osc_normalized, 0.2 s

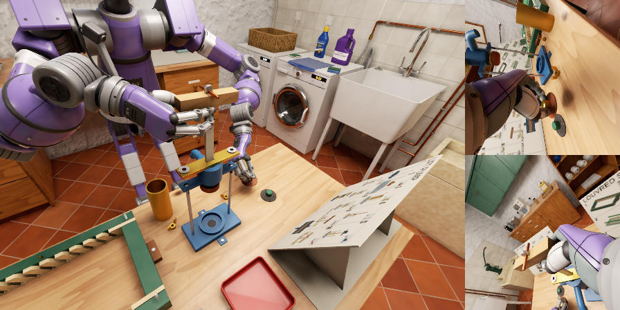R 571 6 389, 4 97 -22, 97 -9 -24, 0, tips 11 39 123, 23 51 125, 6 55 125, -10 43 55. L 511 198 69, 63 20 -75, -30 95 0, 14, tips 15 -32 124, 22 -63 126, 4 -58 125, -12 -55 121. Base. Camera 877 -166 572, -61 48 -63, 58 81 5

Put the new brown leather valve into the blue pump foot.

[0.000, 0.000, 0.000, 0.000, 0.000, 0.000, 1.00, 0.000, 0.000, 0.000, 0.000, 0.000, 0.000, 0.000, 0.000, 0.000, 0.000, 0.000, 0.000, -0.007, -0.288, 0.006, 0.005, 0.004, -0.109, 0.99, 0.000, 0.000, 0.000, 0.000, 0.000, 0.000, 0.000, 0.000, 0.000, 0.000, 0.000, 0.000, 0.000, 0.000, 0.000]
